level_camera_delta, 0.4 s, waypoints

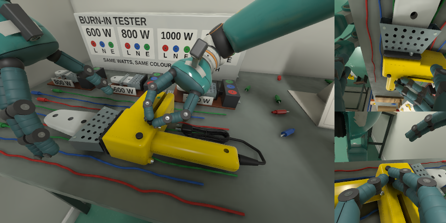R -24 163 179, -65 41 -65, -76 -37 53, 2, tips 0 -11 146, 12 4 146, -12 11 147. L -142 137 167, 41 91 -9, 20 1 98, 126, tips 0 75 145, 12 -74 147, -12 -74 147. Base. Head 14 40. Camera 249, 0 64 77, 100 0 0

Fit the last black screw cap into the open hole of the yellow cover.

R500503501499500500498t500503499i500500500m500495498 L500500500t500499501i500501500m500500500 B500500500 E497500
